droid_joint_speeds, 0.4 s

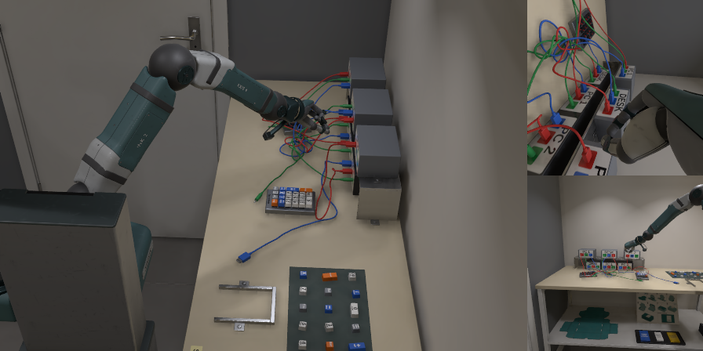R joints 44 38 94 -13 -57, 561 -512 192, 4 -74 -67, 100 -3 9, 0, tips 16 39 122, 17 55 123, 7 44 73. Torso joints 665. Base. Camera -987 -426 1184, 80 5 -60, 6 -100 0

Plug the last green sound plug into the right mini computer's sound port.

[-0.11, -0.16, 0.38, -0.09, 1.03, 1.00, -0.001, -0.008, 0.004, -0.003, 0.008, 0.004, 0.000, 0.000, 0.003, 0.000, 0.000, 0.000, 0.000]
